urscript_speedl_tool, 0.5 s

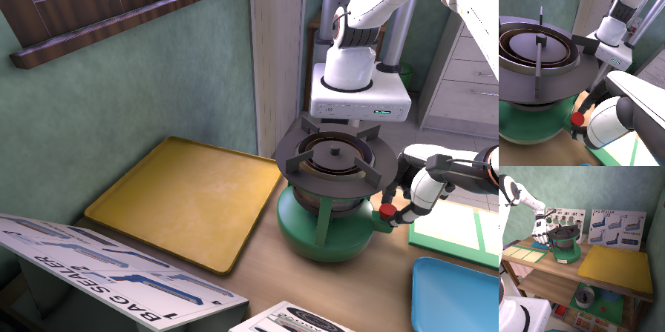R 253 437 359, -24 97 3, 9 -1 100, 13, tips 21 43 177, 22 92 178, 9 62 100, -14 58 89, -30 57 80. Base. Camera 527, -4 65 76, 100 6 0

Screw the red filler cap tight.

speedl(in_tool([0.000, 0.000, 0.000, 0.00, 0.00, 0.00]), a=5)
rq_move(244)
set_thumb([-0.047, 0.016, 0.000])
set_index([0.043, -0.014, -0.001])
set_middle([0.000, 0.000, 0.000])
set_ring([0.000, 0.000, 0.000])
set_little([0.000, 0.000, 0.000])
set_base([0.000, 0.000, 0.000])
